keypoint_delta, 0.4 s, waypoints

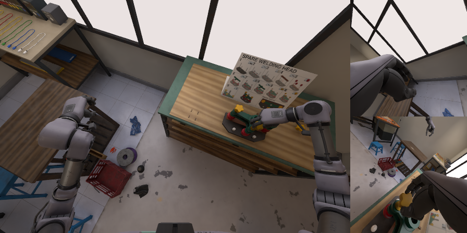R 439 652 203, -1 100 0, -99 -1 14, 34, tips 15 21 124, 23 70 126, 5 71 125, -12 42 56, -28 40 51. L -379 541 254, -7 94 34, 18 34 -92, 27, tips 15 -26 125, 22 -68 126, 5 -67 125, -11 -40 66, -27 -38 59. Base. Head 0 69. Camera 854, 0 93 36, 100 0 0

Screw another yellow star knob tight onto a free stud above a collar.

R500504499485501502515501498t501517496i499491498m500491497r500499500l500500500 L500500500501502496499499504t500500500i500500500m500500500r500500500l500500500
